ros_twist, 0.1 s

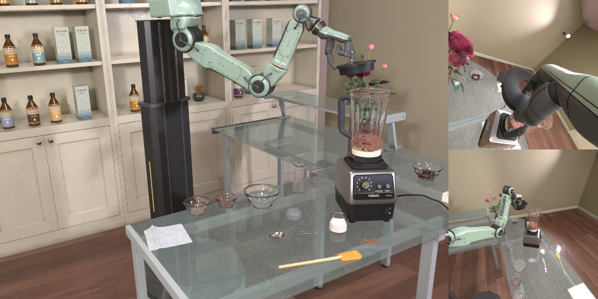R 727 249 575, 19 3 -98, 86 48 18, 27, tips 19 25 148, 19 87 150, 8 54 76, -14 51 67. Camera 1583 -1383 778, -65 70 -29, 74 68 -4

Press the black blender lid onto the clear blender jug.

twist: {linear: {x: 0.159, y: -0.165, z: 0.033}, angular: {x: -0.06, y: 0.18, z: -0.20}}
gripper: {position: 0.012}
thumb: {thumb_x: 0.000, thumb_y: 0.000, thumb_z: 0.000}
index: {index_x: 0.000, index_y: 0.000, index_z: 0.000}
middle: {middle_x: 0.000, middle_y: 0.000, middle_z: 0.000}
ring: {ring_x: 0.000, ring_y: 0.000, ring_z: 0.000}
